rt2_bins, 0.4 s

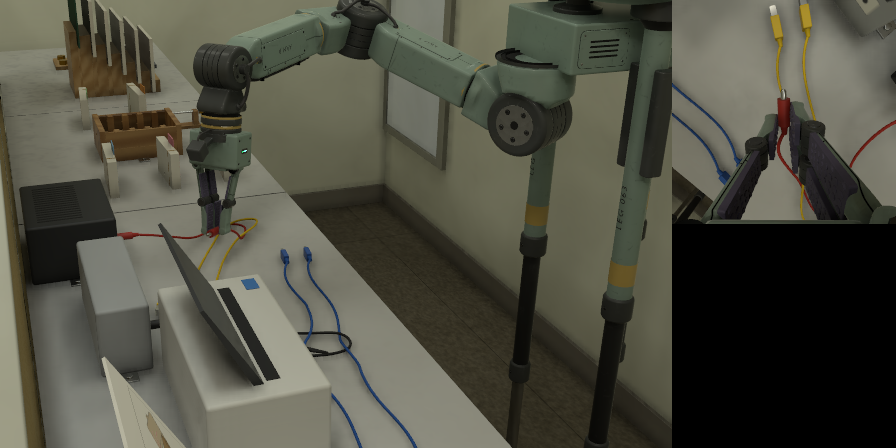R 757 -44 100, 10 12 -99, 73 -68 -1, 11. Base. Camera 1047 1262 666, -32 -86 -39, -94 35 1

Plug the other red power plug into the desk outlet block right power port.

0 156 145 122 136 119 55 255 128 128 128
